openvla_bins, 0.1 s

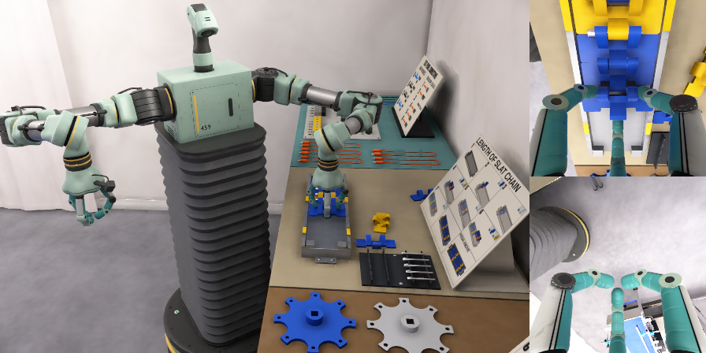R -428 108 1132, 4 89 45, -85 27 -45, 12, tips 0 -14 132, 12 7 132, -12 7 133. L 193 99 1416, 5 86 51, 92 -24 32, 59, tips 0 39 146, 35 -19 146, -29 -17 146. Base. Camera 807, -4 -89 -45

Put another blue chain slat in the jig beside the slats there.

128 128 128 128 128 128 22 128 128 128 128 128 128 128 128 128 128 130 129 128 128 128 78 128 128 128 128 128 128 128 128 128 128 128 128
